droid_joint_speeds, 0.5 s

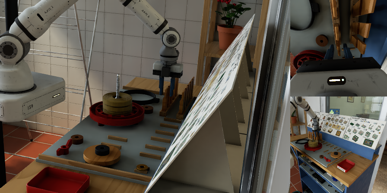R joints -29 41 90 0 48 111, 580 289 108, 1 1 -100, 99 15 1, 30. Torso joints 549. Base. Camera 1111 -1098 604, -39 86 -33, 90 43 6

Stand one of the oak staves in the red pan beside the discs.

[0.00, 0.00, 0.00, 0.00, 0.00, 0.00, 1.00, 0.000, 0.000, 0.000, 0.000]
